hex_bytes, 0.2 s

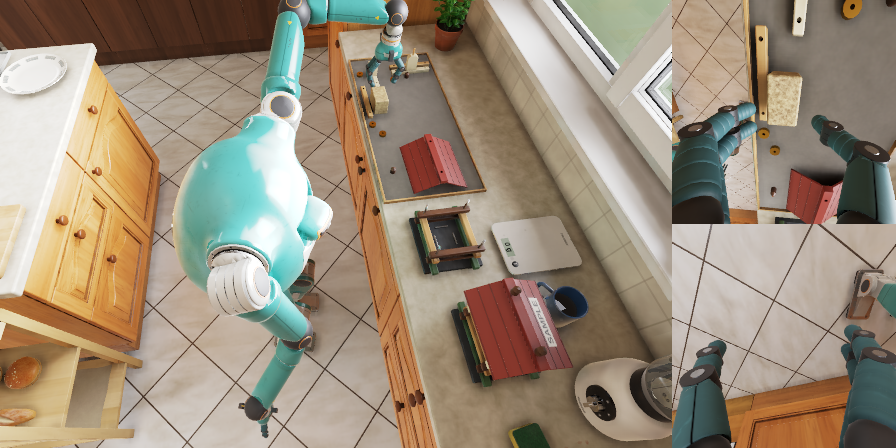R -242 1452 67, 1 100 0, 8 0 100, 126, tips 0 -75 146, 12 74 147, -12 74 147. L 164 841 1072, -5 100 0, 99 5 15, 61, tips 0 40 145, 12 -39 147, -12 -39 146. Base. Camera 1866, 0 86 50, 100 0 0

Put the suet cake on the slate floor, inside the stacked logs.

8008008008008008000008008008008008008008008008008097F28A17FF80080D832800800800800800800800800800800800800
